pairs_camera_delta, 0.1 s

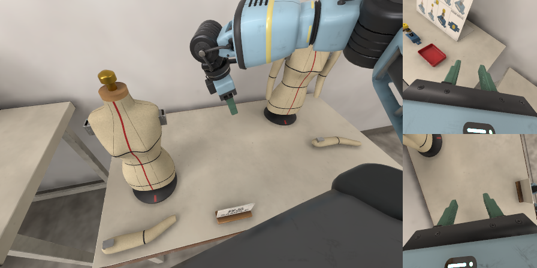R 97 -99 534, 39 56 73, 15 74 -65, 60. L -546 37 289, -59 -6 80, 71 -51 49, 42. Base. Head -22 48. Camera 601, 0 -67 -74

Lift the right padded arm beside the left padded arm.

R: position x=+48 y=+12 z=+22 rotation rx=+0.5 ry=+2.5 rz=-2.2 | L: position x=+0 y=+0 z=+0 | base forward=+0 left=+0 turn_left=+0.0 | head pan=+0.2 tilt=+0.0
